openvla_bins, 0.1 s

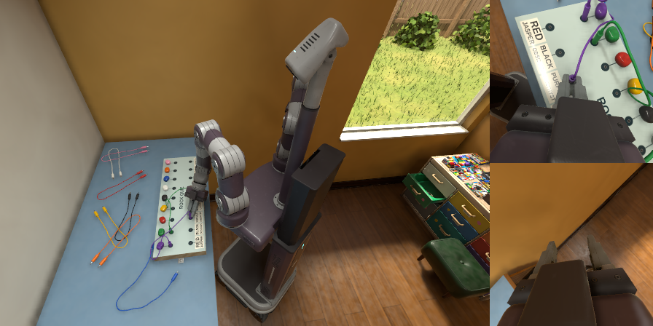R 279 -267 1400, 8 22 97, 89 42 -16, 60. L -252 237 1133, -27 96 8, -93 -29 22, 11. Base. Camera 1043, 5 -71 -70

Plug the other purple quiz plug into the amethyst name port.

128 128 128 128 128 128 164 128 128 128 128 128 128 0 128 128 128
